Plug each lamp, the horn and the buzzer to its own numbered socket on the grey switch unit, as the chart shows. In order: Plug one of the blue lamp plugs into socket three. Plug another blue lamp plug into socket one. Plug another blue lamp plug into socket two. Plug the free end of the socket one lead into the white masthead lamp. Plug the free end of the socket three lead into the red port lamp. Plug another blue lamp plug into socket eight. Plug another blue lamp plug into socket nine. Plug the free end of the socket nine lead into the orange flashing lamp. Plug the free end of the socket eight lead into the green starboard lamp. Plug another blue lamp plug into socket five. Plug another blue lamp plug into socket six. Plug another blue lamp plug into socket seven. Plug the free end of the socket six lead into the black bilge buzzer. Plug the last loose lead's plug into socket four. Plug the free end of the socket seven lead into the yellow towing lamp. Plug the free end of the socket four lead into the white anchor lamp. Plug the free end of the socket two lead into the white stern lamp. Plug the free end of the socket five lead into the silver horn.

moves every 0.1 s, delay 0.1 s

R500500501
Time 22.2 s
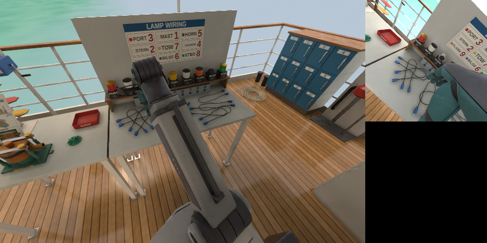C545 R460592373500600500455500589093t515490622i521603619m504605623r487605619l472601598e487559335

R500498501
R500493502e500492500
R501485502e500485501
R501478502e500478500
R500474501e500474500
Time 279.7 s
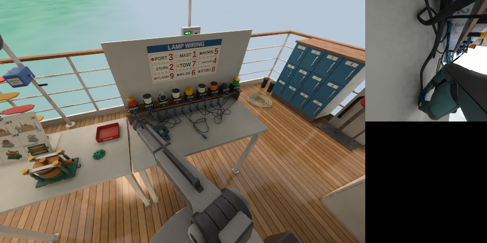C545 R471703416562564454559500580000t515537622i516562622m506536585r492531577l482532569e440662396

Rm500498496r500499496l502500496
Ri508462481m500498496r500499496l502500496
R501499500m501499496r500499496l501499496
R501492501m501499496r500499496l500499496
R502484504500498500500m500499496r500499496l500499496
R504476509500490500500m500499496r500499496
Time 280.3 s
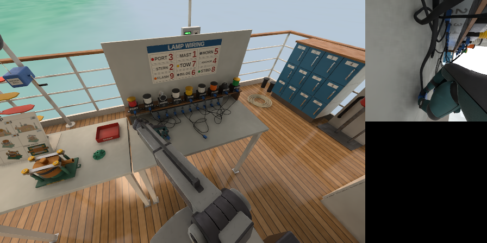C545 R471701417562564455559500581000t515538621i516562622m507533578r492529571l483530561e440661396

R507471512500481500500m500499496r500499496l501500498
R509473514500474499500m500499496r500500496l500501498
R509476515500469499500
R510480514500466499500m500500497r500500497
R511482513500465500500
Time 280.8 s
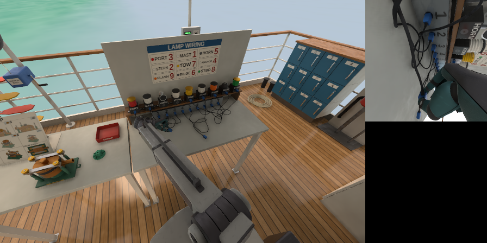C545 R475688425575564483521500598000t515538621i516562622m507532573r492528566l483531557e447650387

R512483513500465500500m500501498r500500497
R512484513500464500500
R512486512500464500500
R513487512500464500500
R515488512501464500500
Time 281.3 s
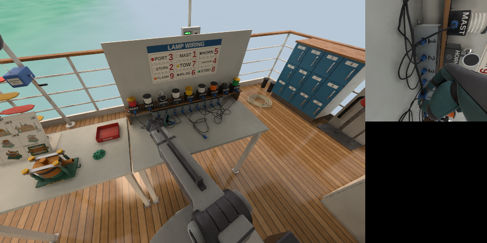C545 R481679433571563531459501591000t515538621i516562622m507533571r492528564l483531556e469641373

R515488512501465500500
R514489511501470501500
R513490511501475501500
R512491510500477500500
R513491510500477500500
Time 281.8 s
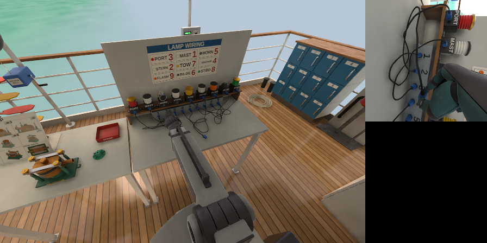C545 R486674440544563564417501556000t515538621i516562622m507533571r492528564l483531556e495636370

R513491511500478501500
R513491512500478501500
R514491515500473501500
R516489519500468501500
R517488524501466501500
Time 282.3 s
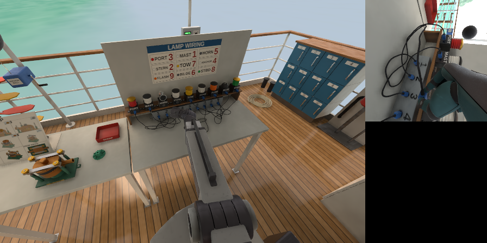C545 R492668446512563577401501515000t515538621i516562622m507533571r492528564l483531556e514632379

R517489528500467501500
R513494530500473501500
R507499530500481501500
R502503524500489501500
R499505516
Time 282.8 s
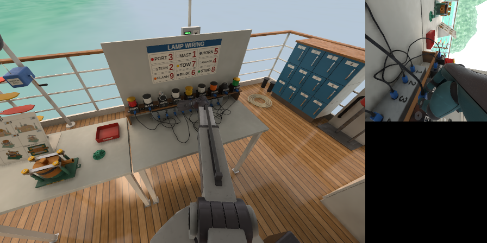C545 R496665460475561575405501468000t515538621i516562622m507533571r492528564l483531556e533630406

R498503508
hold
hold
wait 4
R499500500
hold
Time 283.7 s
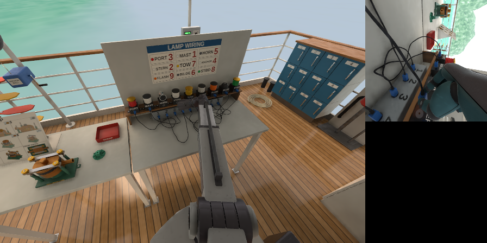C545 R496666463474561575406500467000t515538621i516562622m507533571r492528564l483531556e534631412

hold
hold
R499503508499498500500
R498506515499497500500
R498507519499496500500
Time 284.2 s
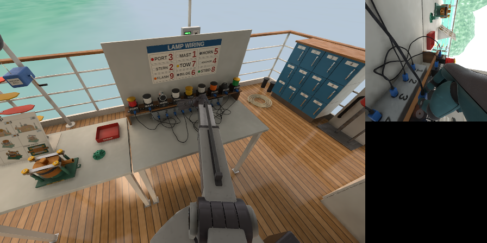C545 R495666465472562574406500465000t515538621i516562622m507533571r492528564l483531556e534631413

R498506518499496500500
R498505518499496499500
R497504517500496499500
R496502514
R497500509
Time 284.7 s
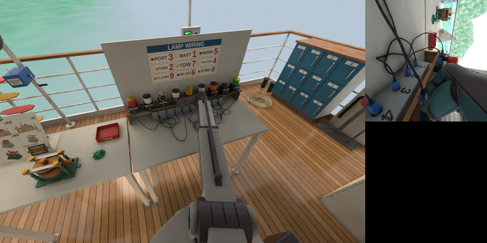C545 R494669474468563571409500458000t515538621i516562622m507533571r492528564l483531556e534633426

R498499506t505534480i508461481m500500499
R498500506
R498500505
hold
R499501503
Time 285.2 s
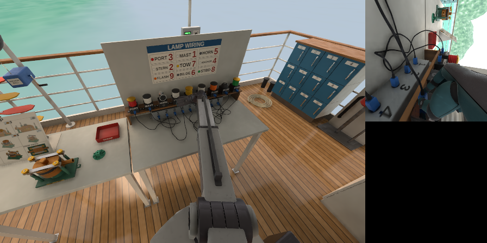C545 R493669476468563571409500458000t515538621i516562622m507533570r492528564l483531556e533633430

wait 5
R499501503
R499501504
R500501506
R499501507
R499501507
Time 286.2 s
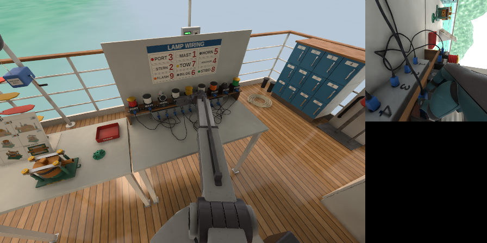C545 R493669477468563571409500458000t515538621i516562622m507533570r492528564l483531556e533633431

R498501508
R498501509
R498501509
R497502510t505534479
R497502510
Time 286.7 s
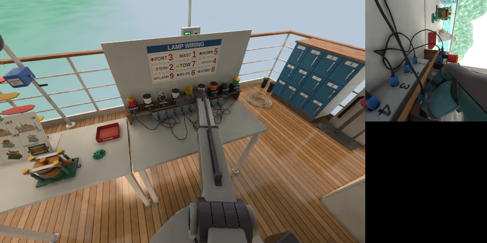C545 R493669478467563571409500458000t516538621i516562622m507533570r492528564l483531556e533633432

R497502509
R498502507
R499502504
R500503501
R501502500
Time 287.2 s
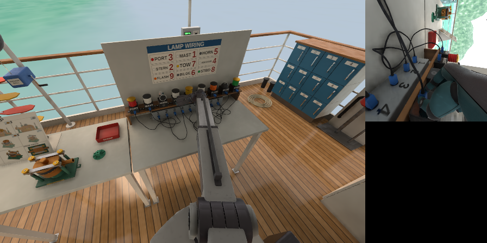C545 R492669479467563571409500458000t517539621i516563622m507533570r492528564l483531556e532633433

R501502499
hold
hold
hold
Rt502518492i503479494r500500499
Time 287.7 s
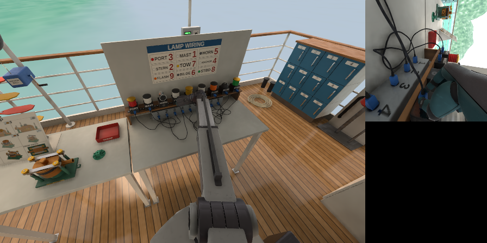C545 R492669478468563571409500458000t516539621i516563622m507533570r492528564l483531556e533633431

R500501501t501500500i501500500r500500501
R500500501t500499500i500501500r499500500
R501498500i500501500r500500499
R503493495t500500499i499500500r500500499
R506486488t500500499i500501500
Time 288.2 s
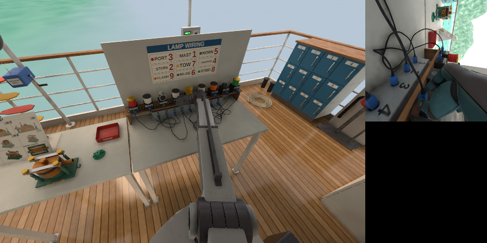C545 R493668477468563571409500458000t515537621i516565623m507533570r492528565l483531557e533633431

R514481475500501500500t500495499i499504500m500500501r500500501
R522480465500504500500t500489501i500508501m500502505r500501506l500500502
R522486465500515500500t500489501i500507500m500501510l500500509
R517494471499527500500i500503500m499502512r499502510l499500506
R514500476499534500500t500496501i500499500m500501507r499502508l499501509
